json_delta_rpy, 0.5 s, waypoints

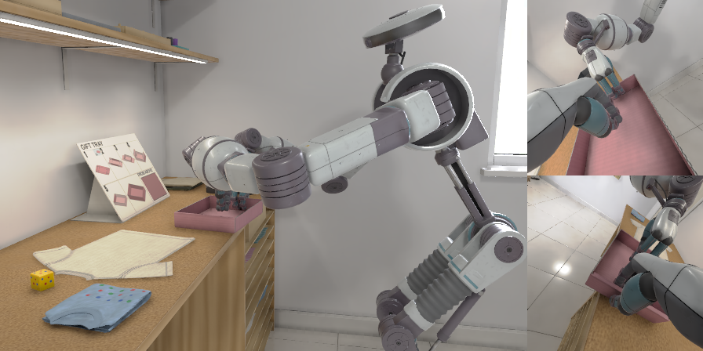R 647 -124 27, -1 -3 -100, 17 99 -4, 4, tips 22 53 151, 30 77 153, 6 78 153. L 689 19 51, -1 -17 -99, 5 98 -17, 0, tips 19 -57 150, 31 -64 154, 5 -62 154. Base. Camera 310 1510 428, 16 -97 -17, -99 -16 0

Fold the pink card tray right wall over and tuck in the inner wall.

{"right": {"position": {"x": -0.2, "y": -0.5, "z": -3.4}, "rotation": {"roll": -0.4, "pitch": 0.3, "yaw": 0.1}, "grip": 0.00, "thumb": {"thumb_x": 2.6, "thumb_y": 19.9, "thumb_z": -8.0}, "index": {"index_x": -0.8, "index_y": -15.1, "index_z": -5.1}, "middle": {"middle_x": 0.1, "middle_y": -5.0, "middle_z": -2.0}}, "left": {"position": {"x": 59.9, "y": -29.0, "z": 27.3}, "rotation": {"roll": -4.4, "pitch": 0.1, "yaw": -2.4}, "thumb": {"thumb_x": 3.7, "thumb_y": -6.7, "thumb_z": -3.7}, "index": {"index_x": -0.7, "index_y": 8.3, "index_z": -3.5}, "middle": {"middle_x": 1.3, "middle_y": 1.8, "middle_z": -1.5}}}
